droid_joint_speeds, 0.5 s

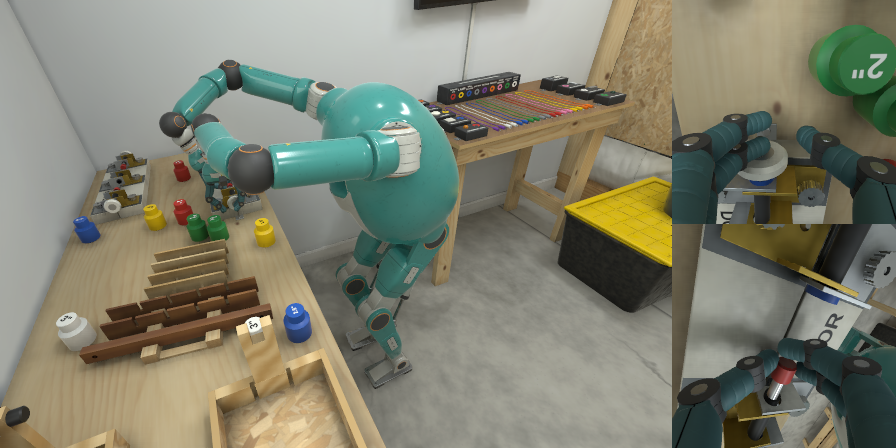R joints 123 68 -100 94 -52 89 23, 447 -202 921, -42 7 -91, -84 -40 35, 5, tips 0 -13 146, 12 3 143, -12 15 147. L joints 118 32 -75 91 -83 90 83, 459 -53 923, 0 -1 -100, 100 -3 0, 20, tips 0 19 146, 12 -18 147, -12 -19 147. Torso joints 405. Base. Camera 467 878 1443, -27 -77 -57, -92 38 -7

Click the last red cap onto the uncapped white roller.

[-0.26, 0.29, 0.16, 0.03, 0.28, -0.26, -0.31, 1.00, 0.000, -0.004, 0.002, 0.000, 0.004, 0.003, 0.000, 0.005, 0.004, 0.00, 0.00, 0.00, 0.00, 0.00, 0.00, 0.00, 0.84, 0.000, 0.000, 0.000, 0.000, 0.000, 0.000, 0.000, 0.003, 0.000, 0.000, 0.000, 0.000, 0.000]
